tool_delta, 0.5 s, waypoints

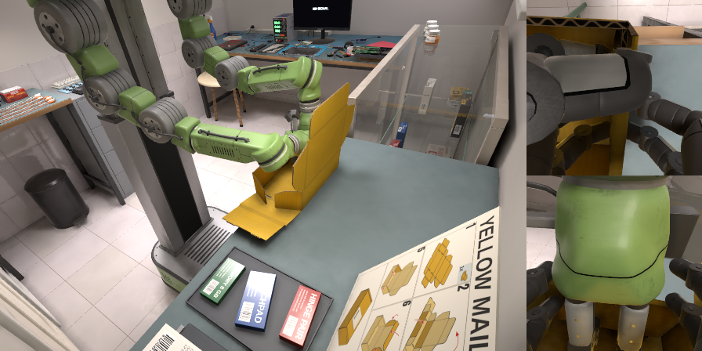R 111 456 764, 52 34 78, 85 -20 -48, 100, tips 18 -58 146, 18 58 147, -18 58 146, -18 -59 146. L 117 517 763, 10 99 -11, 58 3 82, 4, tips 19 13 143, 18 -7 141, -18 -7 142, -18 12 143. Base. Camera 544, -6 61 79, 100 10 0

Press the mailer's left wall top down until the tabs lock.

R476494508500498501501t500500501i500501500m500500500r500502501 L501498504500500500496t500484492i500517491m500516492r500475486 B500500500
